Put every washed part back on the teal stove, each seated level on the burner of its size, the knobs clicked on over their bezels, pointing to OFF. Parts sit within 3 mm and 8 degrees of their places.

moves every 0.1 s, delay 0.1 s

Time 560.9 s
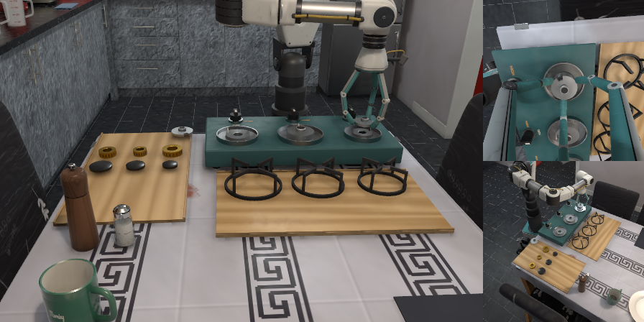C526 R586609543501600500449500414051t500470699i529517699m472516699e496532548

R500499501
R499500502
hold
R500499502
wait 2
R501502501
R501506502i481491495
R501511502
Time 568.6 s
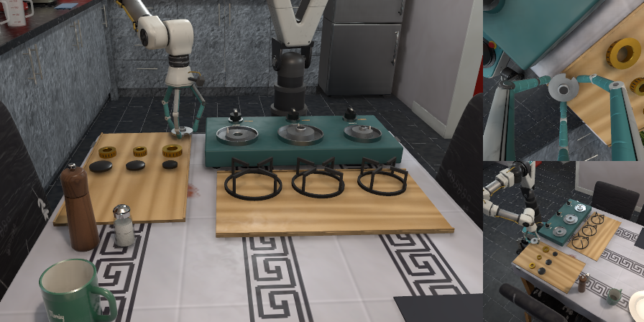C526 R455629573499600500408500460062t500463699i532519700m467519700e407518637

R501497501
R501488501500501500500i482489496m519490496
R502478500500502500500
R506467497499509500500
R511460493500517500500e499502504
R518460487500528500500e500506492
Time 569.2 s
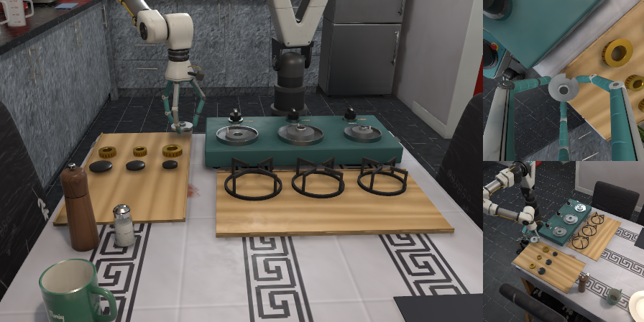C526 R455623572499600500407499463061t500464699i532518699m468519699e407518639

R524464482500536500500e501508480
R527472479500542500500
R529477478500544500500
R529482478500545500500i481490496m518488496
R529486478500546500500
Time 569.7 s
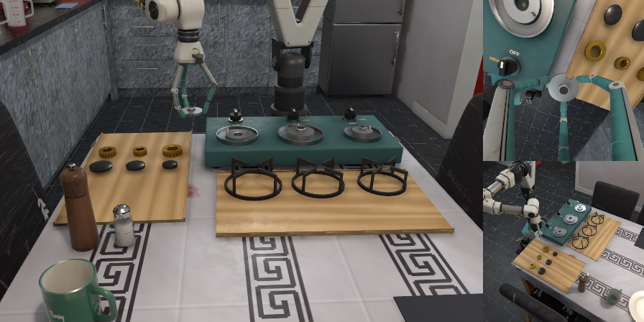C526 R465609565500600500401500515061t500464699i532518699m468519699e407520630

R530489478500546500500
R530491478500547500500
R530493478500547500500
R529494478500547500500
R529496478499547500500
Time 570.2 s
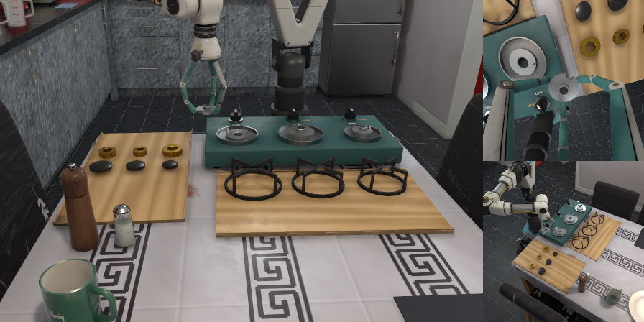C526 R477605555500600501433499574061t500464699i531519699m467518699e411522613

R530498478499547500500
R530500478499547500500e517503465
R530501478500546500500e518502466
R528503479500544500500m519490495
R525506481500540500500
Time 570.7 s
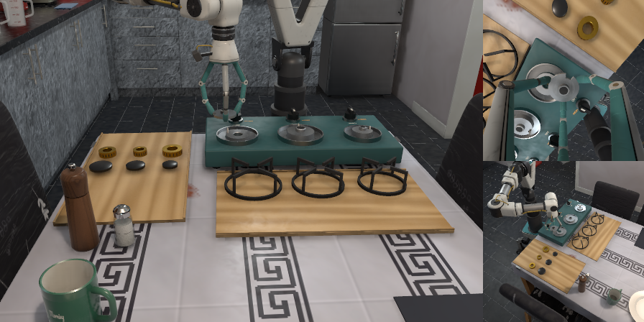C526 R490605544500600500496500600061t500464699i531519699m467518699e419524597

R520509486499532500500
R514510490499523500500
R508507495499513500500
hold
hold
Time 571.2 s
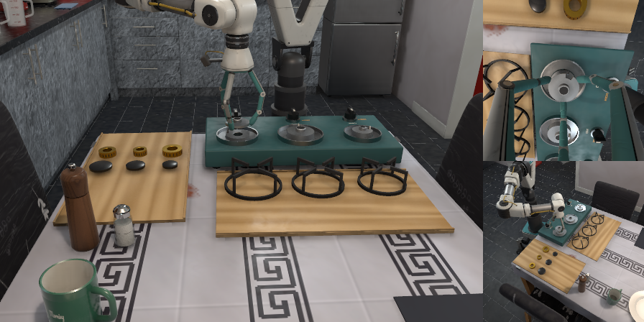C526 R498608538500600500540500592061t500464699i532519699m468519699e425526588

hold
hold
hold
R500499502
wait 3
R500502502
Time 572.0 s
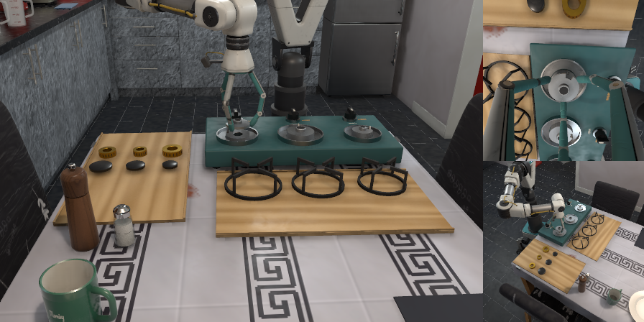C526 R498609538500600500541500591061t500464699i532519699m468519699e425526588

R500506501
R500510501
R501513501
R501513501
R501511501
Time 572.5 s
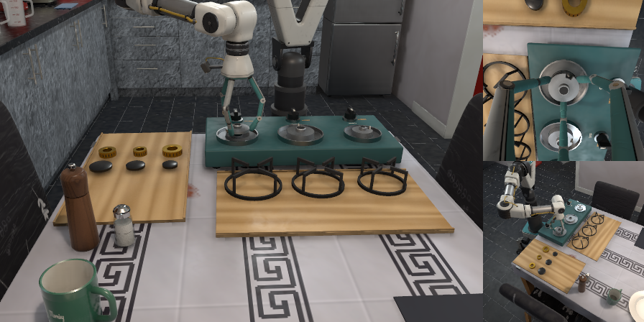C526 R498613538500600500541500591061t500464699i532519699m468519699e425527587

hold
R501502501
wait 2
R500500501t500507499i490494498m509495498
Rt500499500i500500501m500500501
Ri501500500m499500500
R500498501t500498500i501501500m499501500
R499489502t500498500i501501500m499501500
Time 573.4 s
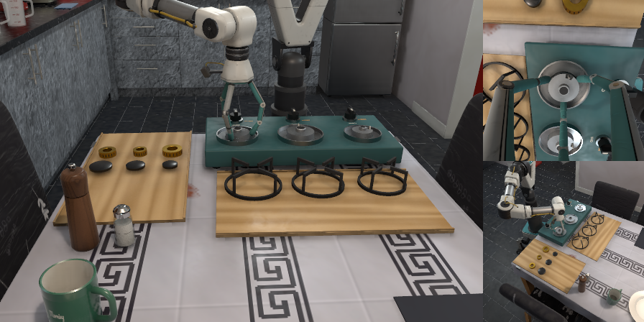C526 R498616538500600500541500591064t500463699i533519700m466520700e425528587

R496478503t500497500i502501500m498501500
R483470506500501500500t500495500i505502500m496502500
R467468509
R448474512m498501500
R433482513
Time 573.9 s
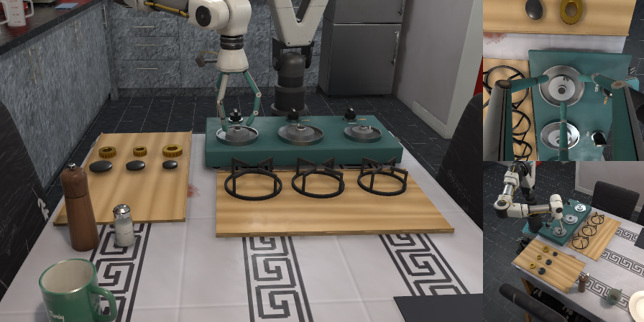C526 R492608539500600500542500591073t500457699i537521700m462522700e421525592

R425492513
R422500510500501500500
R422505506e483495550
R421510503500501501500t500499501e488497541
R422513500500501501500e492500532
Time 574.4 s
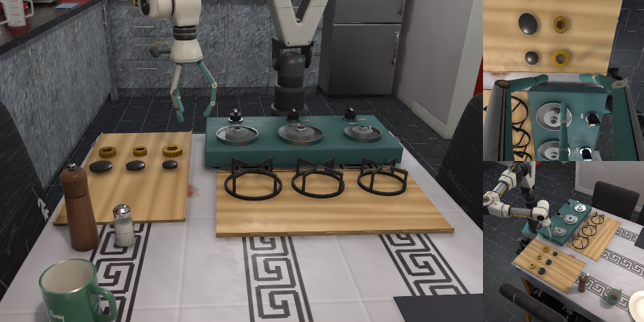C526 R461604543501600500542500591075t500457699i538522700m462522700e410521616

R423516497e495499523
R424519494500501501500e497500514
R425521491e499501505
R429523489
R436523489499501501500
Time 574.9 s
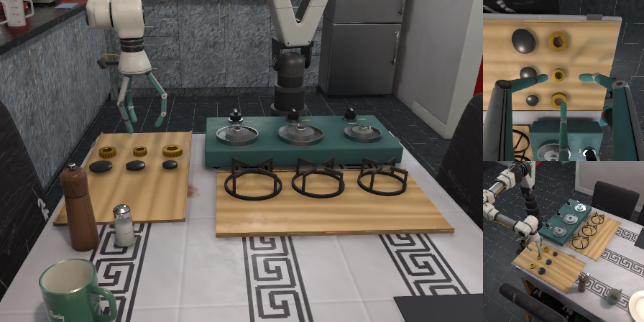C526 R427612541501600501544499590075t500456700i538522700m462522700e408521626

R451522491
R467519493
R483512497
R493505499
hold
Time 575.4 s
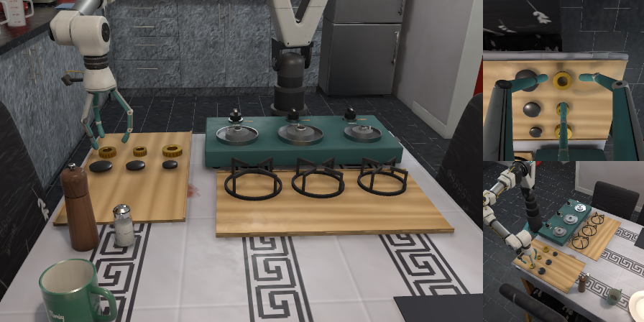C526 R407622537501600501544499590075t500456700i538522700m462522700e409522623

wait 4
R502498501
hold
R502498501
R502498501
hold
hold
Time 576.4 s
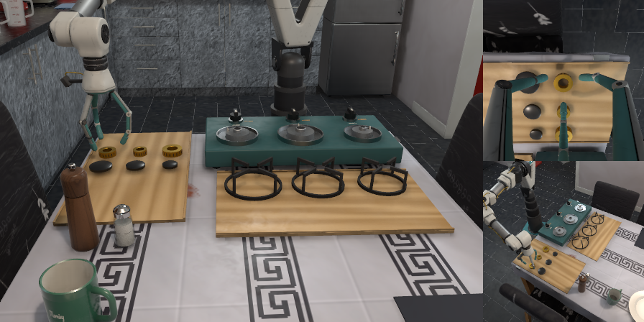C526 R407622536500600500544500590075t500456700i538522700m462522700e409522622

hold
R501504501t500505500i495498500m504497500
R501510501
R500515501t500501500i499500500m501500500
R500516501t500508498i491495498m509495498
R501513501t500502500i499499500m502499500
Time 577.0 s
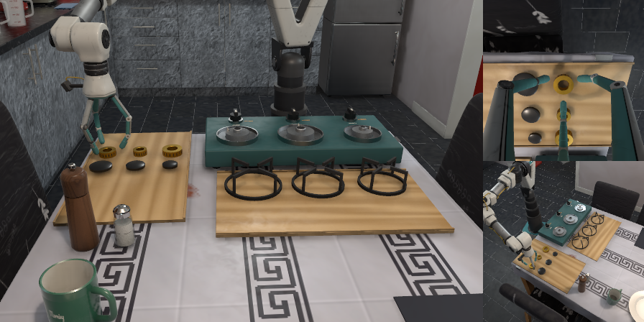C526 R407626536500600500544500590068t500460700i535520700m465520700e409522621

R501509502
Rm497502501
Rt500499500
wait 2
Rt500505500i495497500m504497500
hold
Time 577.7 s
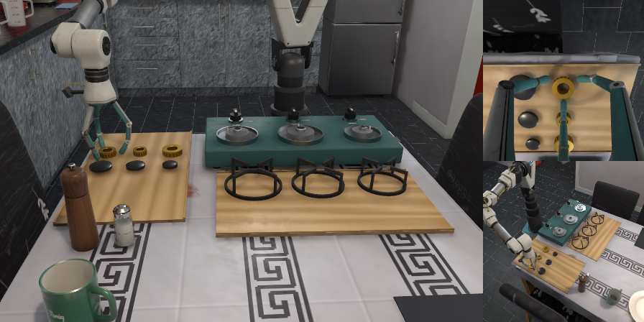C526 R407629536500600500544500590064t500462700i533519700m467519700e409522620

Rt500505500m504497500
Rt500506500i495497500m505498500
Rt500506500i495497500m505498500
Rt500506500i495497500m505498500
Rt500506500i495497500m504497500
